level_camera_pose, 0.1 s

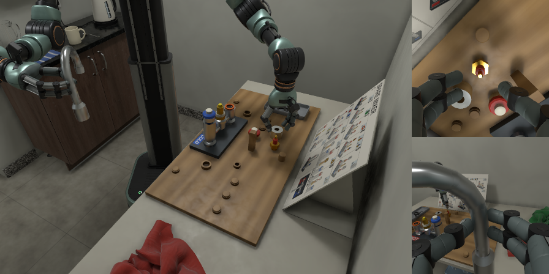R -352 350 640, 97 17 -18, -19 0 -98, 13, tips 0 -15 144, 12 15 145, -12 14 145. L 223 600 775, 0 100 0, -96 0 -27, 41, tips 0 30 146, 12 -28 147, -12 -28 146. Base. Camera 717, -2 64 77, 100 3 0
R412587410597517482481500402013t500500500i500500500m500500500 L556650444500600500404500473041t500500500i500500500m500500500 B500500500

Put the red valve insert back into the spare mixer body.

R412587410597517482481500402000t500531482i500471485m500471485 L556659444500600500403500474041m500499500
